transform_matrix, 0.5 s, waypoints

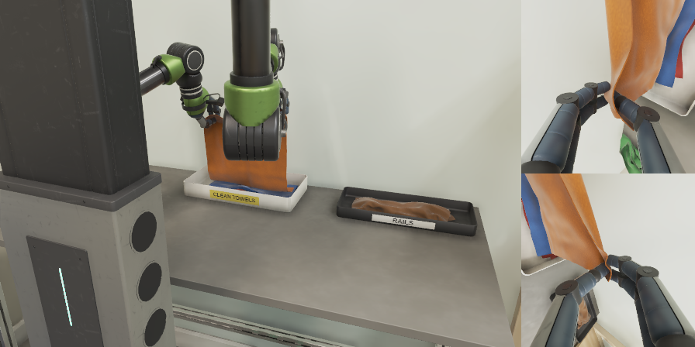R 527 -117 281, 80 0 -60, 60 0 80, 0, tips 0 -6 146, 12 6 148, -12 4 147. L 527 99 241, 80 1 -60, -60 1 -80, 0, tips 0 5 146, 12 -5 147, -12 -6 148. Base. Camera -596 -514 566, 86 35 -37, 38 -93 0
right matrix: 0.000 0.601 0.800 0.527 1.000 -0.001 0.001 -0.117 0.002 0.800 -0.601 0.281; gripper: 0.000; thumb: 0.000 -0.006 0.146; index: 0.012 0.006 0.148; middle: -0.012 0.004 0.147
left matrix: 0.001 -0.600 0.800 0.527 -1.000 0.005 0.005 0.099 -0.007 -0.800 -0.600 0.241; gripper: 0.000; thumb: 0.000 0.005 0.146; index: 0.012 -0.005 0.147; middle: -0.012 -0.006 0.148
base: 0.000 0.000 0.000

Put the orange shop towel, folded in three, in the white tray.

right matrix: 0.000 0.627 0.779 0.512 1.000 -0.001 0.001 -0.117 0.001 0.779 -0.627 0.258; thumb: 0.000 0.012 0.137; index: 0.012 -0.010 0.140; middle: -0.012 -0.009 0.140
left matrix: 0.000 -0.629 0.777 0.511 -1.000 0.005 0.005 0.099 -0.007 -0.777 -0.629 0.218; thumb: 0.000 -0.013 0.137; index: 0.012 0.008 0.141; middle: -0.012 0.010 0.140
